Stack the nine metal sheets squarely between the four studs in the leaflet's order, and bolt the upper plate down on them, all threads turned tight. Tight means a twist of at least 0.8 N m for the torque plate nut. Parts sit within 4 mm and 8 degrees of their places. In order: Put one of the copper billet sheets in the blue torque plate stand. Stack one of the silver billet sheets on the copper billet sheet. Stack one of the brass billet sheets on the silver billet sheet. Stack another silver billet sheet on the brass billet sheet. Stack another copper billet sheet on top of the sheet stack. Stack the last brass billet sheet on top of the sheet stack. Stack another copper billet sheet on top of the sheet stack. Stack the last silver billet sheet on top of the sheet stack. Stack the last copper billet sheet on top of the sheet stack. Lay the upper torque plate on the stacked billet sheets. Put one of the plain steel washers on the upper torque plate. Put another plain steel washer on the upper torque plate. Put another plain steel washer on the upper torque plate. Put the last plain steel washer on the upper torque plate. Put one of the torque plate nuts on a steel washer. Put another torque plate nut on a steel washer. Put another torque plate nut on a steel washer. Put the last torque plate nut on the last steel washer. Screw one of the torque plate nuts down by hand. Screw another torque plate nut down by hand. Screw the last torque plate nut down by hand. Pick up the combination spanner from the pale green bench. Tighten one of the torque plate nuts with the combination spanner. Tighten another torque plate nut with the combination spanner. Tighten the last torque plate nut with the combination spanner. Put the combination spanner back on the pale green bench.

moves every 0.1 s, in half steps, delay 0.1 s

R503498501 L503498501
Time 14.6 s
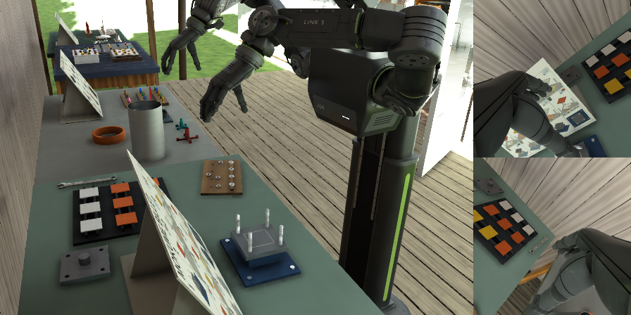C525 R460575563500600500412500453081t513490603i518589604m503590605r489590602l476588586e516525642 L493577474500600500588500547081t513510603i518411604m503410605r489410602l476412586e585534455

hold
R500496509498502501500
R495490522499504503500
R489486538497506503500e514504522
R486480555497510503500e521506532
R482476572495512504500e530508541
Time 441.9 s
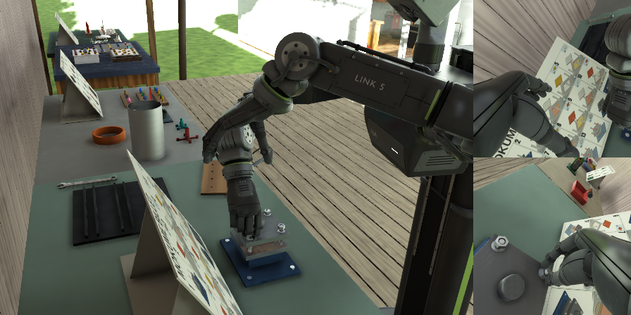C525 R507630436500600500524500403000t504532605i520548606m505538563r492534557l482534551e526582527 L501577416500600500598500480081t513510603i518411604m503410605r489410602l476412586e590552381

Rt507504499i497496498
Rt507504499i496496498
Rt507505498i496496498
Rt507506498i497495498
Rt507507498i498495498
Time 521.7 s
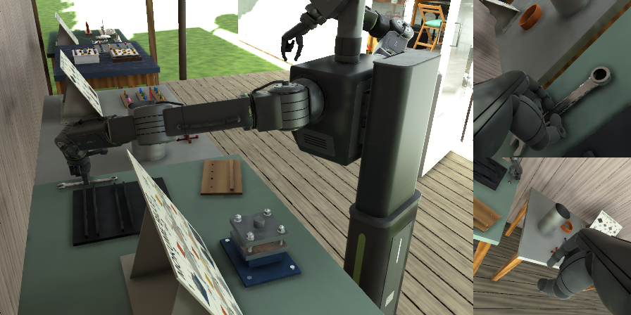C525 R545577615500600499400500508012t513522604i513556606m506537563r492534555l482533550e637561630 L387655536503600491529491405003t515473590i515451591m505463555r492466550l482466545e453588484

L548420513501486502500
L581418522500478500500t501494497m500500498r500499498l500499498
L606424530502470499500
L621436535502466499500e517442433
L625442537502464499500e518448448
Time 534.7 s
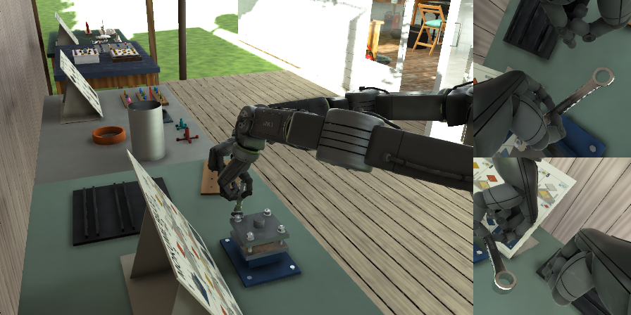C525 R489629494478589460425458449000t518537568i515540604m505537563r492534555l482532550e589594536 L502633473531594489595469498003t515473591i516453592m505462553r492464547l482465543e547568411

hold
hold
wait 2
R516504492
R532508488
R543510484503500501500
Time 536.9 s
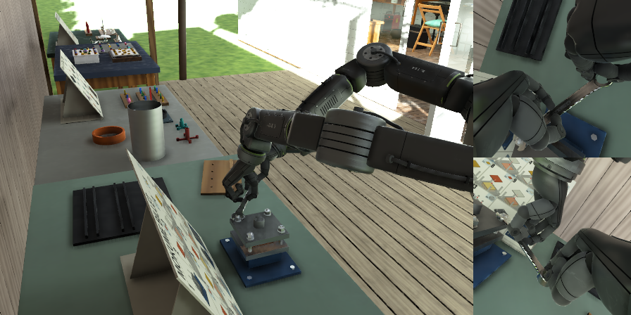C525 R507632489470589465416457465000t518537568i514541605m505537563r492534555l482532550e595564543 L505633471529594484593468484003t515473591i516453592m505462553r492464547l482465543e546566407

R524496504502518499500e500468487 L512498497501514502500
R523500498502516499500i501496499e503486497 L512498497501514502500
R523498494502514499500e502492499 L512498497500514500500
R524500491502514499500i501495498e503494501 L513498494500514500500
R524498491502514499500i501494498e502496499 L513498494500514500500
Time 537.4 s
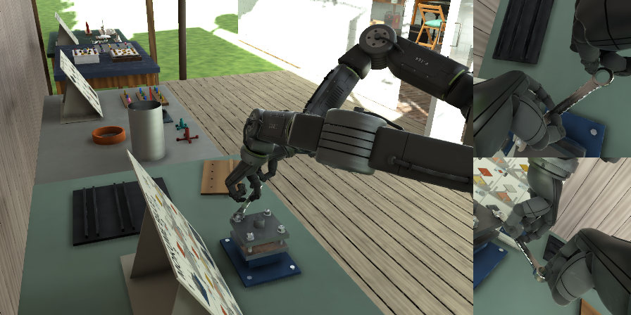C525 R511631490465589470413458476000t518537568i514543606m505537563r492534555l482532550e595554539 L507633471527594481591469474003t515473591i516452592m505462553r492464547l482465543e546565404

R524500489500514500500i501494498e501494497 L513498494500514500500
R522500490500512500500i501492497e498496496 L511500495500512500500
R520500491500510500500e498498496 L509500496500510500500
Ri501491497e497500497
Ri502489496 L505498497
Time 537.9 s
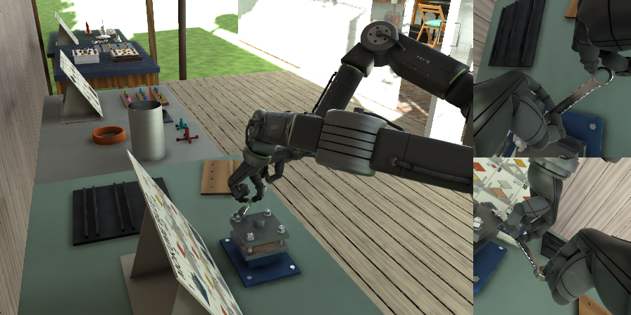C525 R515632489462589474411458484000t518537568i514544606m505537563r492534555l482532550e595552539 L508633470525594479589468466002t515472591i516452592m505462553r492464547l482465543e545565402

Ri502489496
Ri502491497
Ri501491497
Ri502489496
Ri502490496
Ri502488496
Ri501489496
Ri501490496
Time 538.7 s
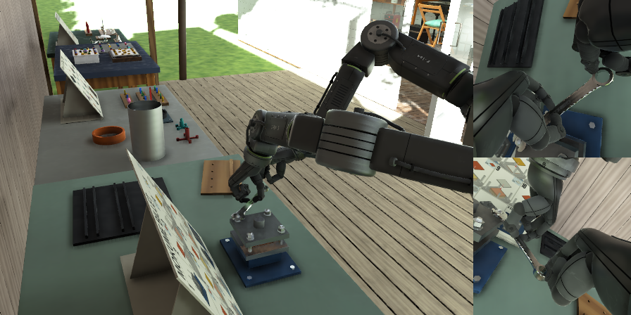C525 R515632489462589474410458486000t518537568i514544606m505537563r492534555l482532550e595551538 L508633470525594478588468465002t515472591i516452592m505462553r492464547l482465543e545565402

Ri502487495
hold
L504496498i500504499
hold
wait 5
Ri502491496
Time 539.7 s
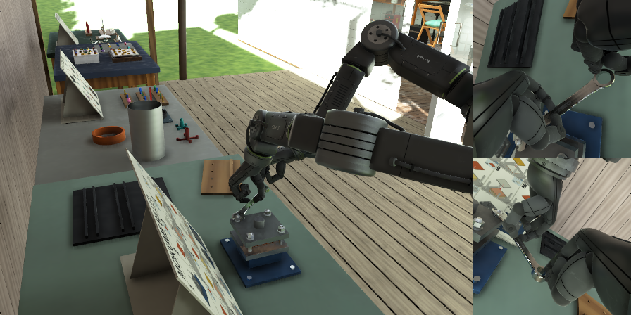C525 R515632489462589474410458486000t518537568i514540605m505537563r492534555l482532550e595551538 L509633470525594478588468465003t515473591i515453592m505462553r492464547l482465543e545565402

hold
Ri502490496
Ri501489495
hold
Ri499489495
Ri499489495
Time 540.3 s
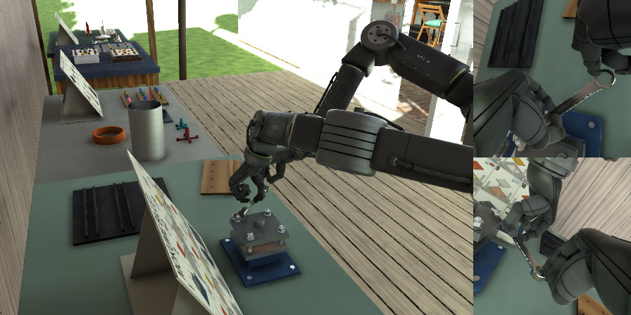C525 R515632489462589474410458486000t518537568i518540605m505537563r492534555l482532550e595551539 L509633470525594478588468465003t515473591i515453592m505462553r492464547l482465543e545565402

Ri498490496
Ri500489495
Ri502490496
hold
Ri502491496
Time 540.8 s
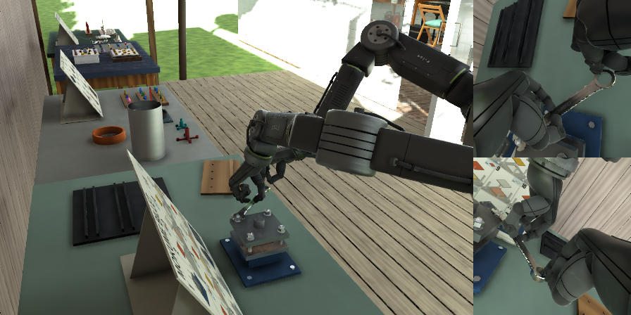C525 R515632489462589474410458486000t518537568i515539604m505537563r492534555l482532550e595551538 L509633470525594478588468465003t515473591i515453592m505462553r492464547l482465543e545565402

Ri501492496
hold
hold
Ri501492497
hold
hold
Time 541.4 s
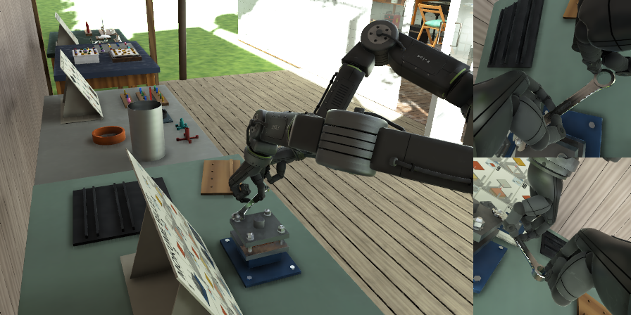C525 R516632489462589474410458486000t518537568i514540605m505537563r492534555l482532550e595551539 L509633470525594478588468465003t515473591i515453592m505462553r492464547l482465543e545565402

Ri502491496
hold
hold
R508498494i501490496 L504498498500502500500
R511498491496500502500i500491496 L505498497500504500500
R517498488494502505500i500490496 L507498497500508500500
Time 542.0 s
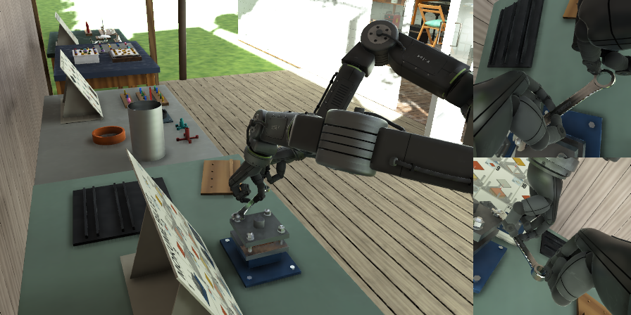C525 R516632489462589474410458486000t518537568i516540605m505537563r492534555l482532550e595551539 L509633470525594478588468465003t515473591i515453592m505462553r492464547l482465543e545565402

R520498486492502506500 L511498495500510500500
R525498487491502509500 L513498494500512500500
R525498487491502509500 L513498494500514500500
R523500487493502508500 L511498495500512500500t502493496
R518500487495502504500 L509498496500510500500
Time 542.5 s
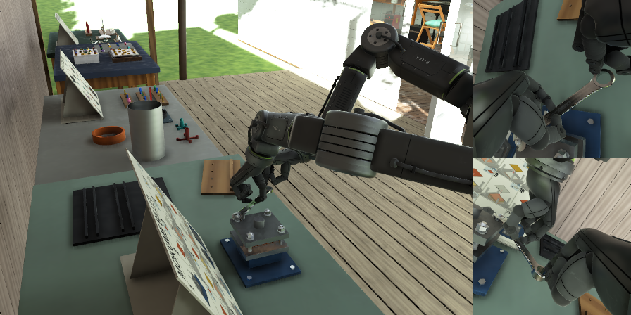C525 R518632488458586471412453490000t518537568i514541605m505537563r492534555l482532550e597554541 L510633469524594476585468459003t515473591i515453592m505462553r492464547l482465543e545564400

R515500489497502503500
hold
hold
hold
hold
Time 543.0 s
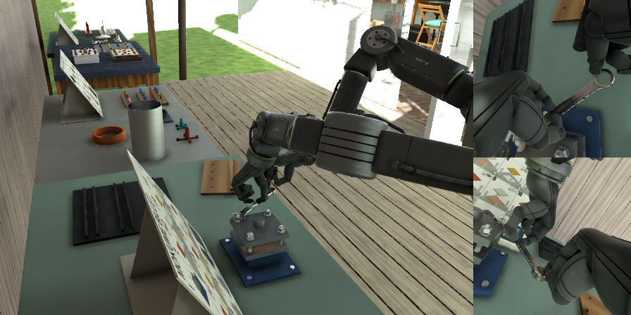C525 R520632487455584470413451493000t518537568i514541605m505537563r492534555l482532550e597555542 L510633469523594475583468455003t515473591i515453592m505462553r492464547l482465543e545565399

R495498498500488500500 L502498499500496500500
R483498506500478500500 L498498501500492500500
R472496511500470500500 L496498502500488500500
R469498514500468500500 L496498502501488502500
R471498513500472500500i502492496 L496498502501490502500
R475500513500480500500i500498499 L496498502500492500500
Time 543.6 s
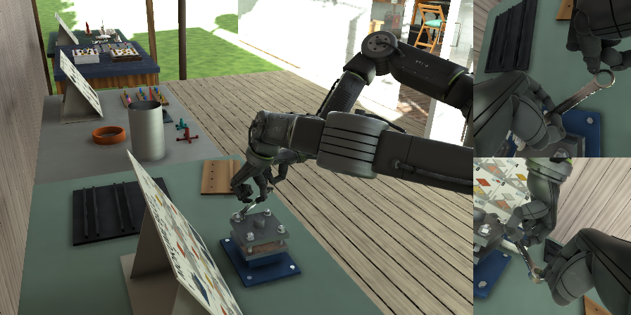C525 R516631488459584464415451481000t518536568i515535603m505537563r492534555l482532550e599561546 L510633469524594477586468460003t515473591i515453592m505462553r492464547l482465543e545565400

R485500511i499503501
Ri499503501
R500498500500498500500i499503501
Ri499505502
hold
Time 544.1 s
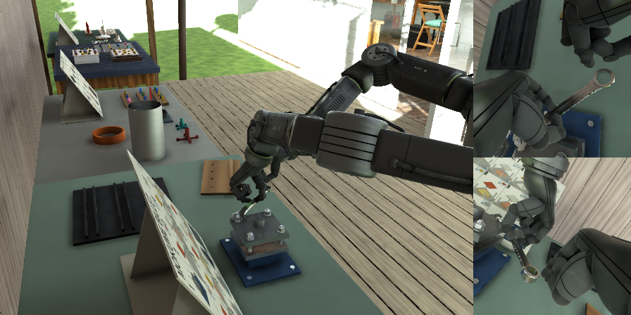C525 R513632490463584461417451474000t518537568i515535603m505537563r492534555l482532550e601568549 L509633470525594478587468463003t516473591i515453592m505462553r492464547l482465543e545565401

hold
hold
hold
R507488515 L503498503
R512478532 L504498509
R519468551 L505498515
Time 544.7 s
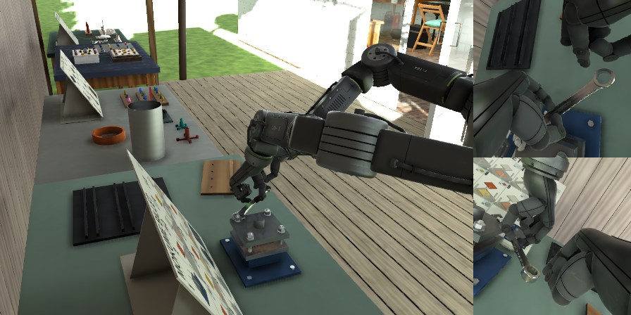C525 R513631490463584461417451473000t518537568i514540604m505537563r492534555l482532550e601568550 L509633470525594478587468463003t516473591i515453592m505462553r492464547l482465543e545565402

R523462560 L507494519
R525460563 L507484521
R525460563 L508474518
R522462558 L505476511
R520468548
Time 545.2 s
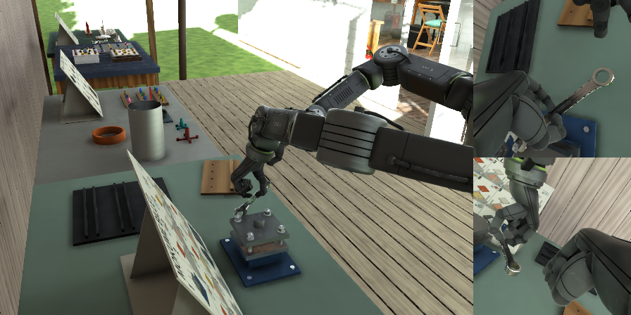C525 R516624503463584461417451473000t518537568i514540604m505537563r492534555l482532550e613571558 L510631474525594477587468463003t516473591i515453592m505462553r492464547l482465543e546565405

R513478529
hold
R503494501
hold
hold
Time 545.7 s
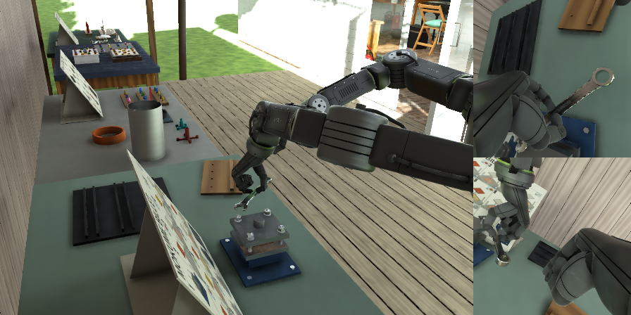C525 R519620509463584461417451473000t518537568i514540604m505537563r492534555l482532550e620574561 L510630475525594478587468463003t516473591i515453592m505462553r492464547l482465543e546565406

hold
R503498492503492501500 L510480493
R503500488505484502500 L521466488503498501500e502472486
R504500480510472502500 L547462474503494501500
R506500475512464503500 L572470460503490501500
R507498472512458503500e480542489 L592484451504488500500
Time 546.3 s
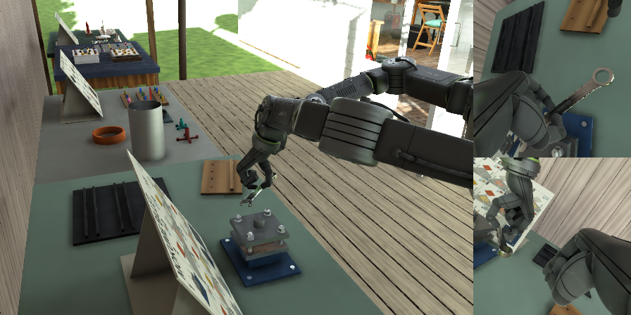C525 R519621508467585460420452463000t518537568i514540604m505537563r492534555l482532550e620578561 L515626473525595479588469464003t516473591i515453592m505462553r492464547l482465543e546561403

R508498470513456505500e472530487 L595496448504486498500
R506498471513454505500 L577510458
R506498471513454505500 L555520471501492497500
R505498472513454505500 L530518484
R506498471515454504500
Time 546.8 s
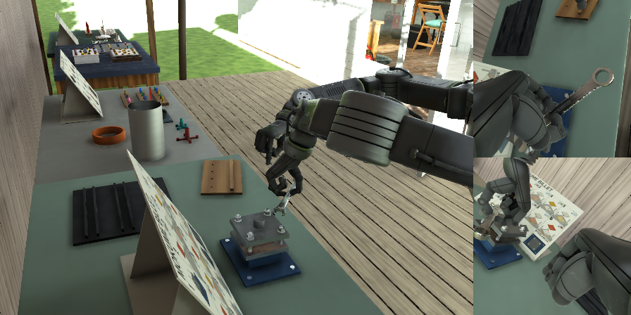C525 R520621502477588460438455436000t518537568i514540604m505537563r492534555l482532550e615585559 L530626465526595483590470470003t516473591i515453592m505462553r492464547l482465543e547555392

R506500471515456504500
R506500471515456504500
R506500469515456504500
R506500469514454502500e448492464
R506498471514456502500
